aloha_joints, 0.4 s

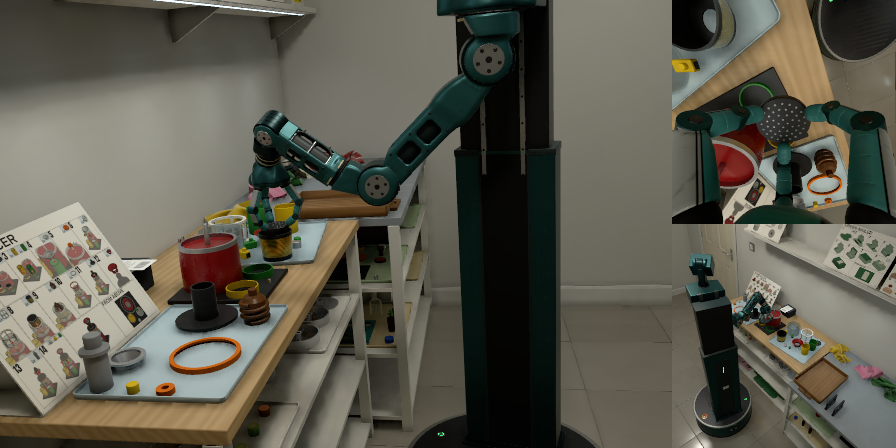R joints 73 39 90 -35 -103 -136, 168 -499 927, 0 0 -100, 68 73 0, 54, tips 0 -35 145, 31 18 146, -31 18 146. Torso joints 633. Base. Camera 1458 301 1320, -87 -43 -26, -42 90 -9
[1.276, 0.674, 1.568, -0.607, -1.796, -2.376, 0.36, 0.000, -0.035, 0.145, 0.031, 0.018, 0.146, -0.031, 0.018, 0.146, 0.633, 0.000, 0.000, 0.000]

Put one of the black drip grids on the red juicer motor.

[1.298, 0.686, 1.443, -0.533, -1.640, -2.412, 0.26, 0.000, -0.024, 0.140, 0.020, 0.007, 0.141, -0.020, 0.006, 0.140, 0.633, 0.000, 0.000, 0.000]
